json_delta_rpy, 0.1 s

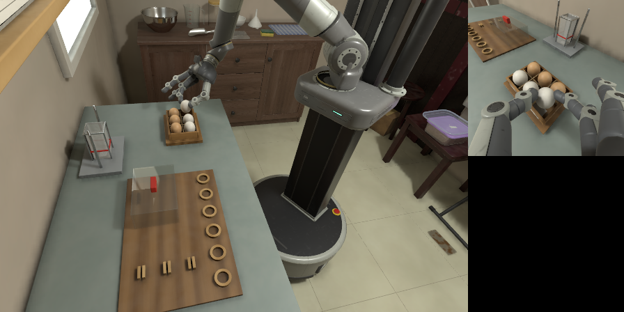R 399 -411 100, 79 19 -58, 24 -97 2, 27, tips 0 -27 176, 30 95 176, 0 24 178, -30 95 176. Base. Camera 940 376 676, -54 -50 -67, -73 68 7

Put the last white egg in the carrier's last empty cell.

{"arm": {"position": {"x": -0.7, "y": 0.5, "z": -4.4}, "grip": 0.08}}
